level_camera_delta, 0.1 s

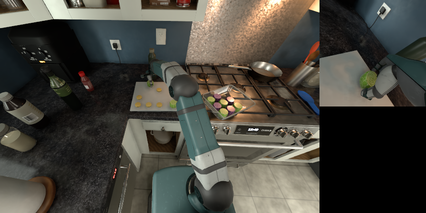R -77 586 737, 0 100 0, -32 0 95, 39, tips 15 9 124, 15 84 126, 6 43 74. Base. Head 0 50. Camera 1539, 0 77 64, 100 0 0

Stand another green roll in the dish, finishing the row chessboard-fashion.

R500500500500500500492t500506500i500496500m500500500 B500500500
